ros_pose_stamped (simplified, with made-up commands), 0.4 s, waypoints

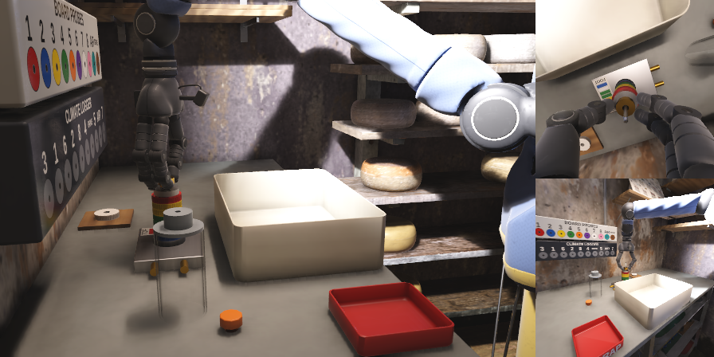R 525 -730 1012, -1 0 -100, 95 32 -1, 34, tips 0 -29 177, 15 28 178, -15 27 178. Base. Camera 1162 -108 1222, -82 -52 -24, -53 85 -1
pose: {position: {x: 0.5252, y: -0.7302, z: 1.0121}, orientation: {x: -0.582, y: -0.813, z: 0.002, w: 0.002}}
gripper: {position: 0.0336}
thumb: {thumb_x: 0.0000, thumb_y: -0.0285, thumb_z: 0.1767}
index: {index_x: 0.0152, index_y: 0.0276, index_z: 0.1778}
middle: {middle_x: -0.0152, middle_y: 0.0275, middle_z: 0.1779}
base: {forward: 0.0000, left: 0.0000, turn_left: 0.000}

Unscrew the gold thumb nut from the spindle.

pose: {position: {x: 0.5259, y: -0.7275, z: 1.0121}, orientation: {x: -0.838, y: -0.545, z: 0.004, w: 0.001}}
gripper: {position: 0.0342}
thumb: {thumb_x: 0.0000, thumb_y: -0.0277, thumb_z: 0.1767}
index: {index_x: 0.0152, index_y: 0.0274, index_z: 0.1778}
middle: {middle_x: -0.0152, middle_y: 0.0277, middle_z: 0.1788}
base: {forward: 0.0000, left: -0.0001, turn_left: 0.000}
